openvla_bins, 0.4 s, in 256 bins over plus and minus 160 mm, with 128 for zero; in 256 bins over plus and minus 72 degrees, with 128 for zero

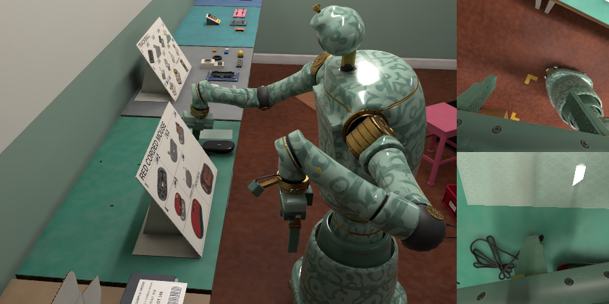R -129 -36 1724, -18 85 50, 97 5 25, 0. L 138 176 1042, 1 84 53, -4 -53 84, 110. Base. Camera 903, -1 -85 -53

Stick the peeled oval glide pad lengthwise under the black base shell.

139 127 130 128 130 130 0 128 128 128 128 128 128 255 128 128 128
